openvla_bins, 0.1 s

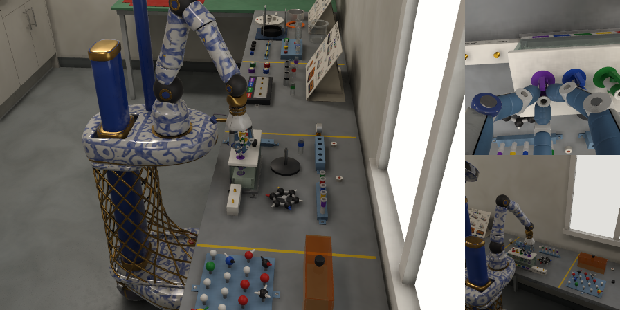R 28 -26 1848, 6 83 56, 64 -46 61, 8, tips 0 -11 146, 12 6 147, -10 6 147. Base. Camera 1173, -1 -83 -55

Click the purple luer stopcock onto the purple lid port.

128 128 128 128 128 128 0 128 128 128 128 128 128 128 128 128 128 128 128
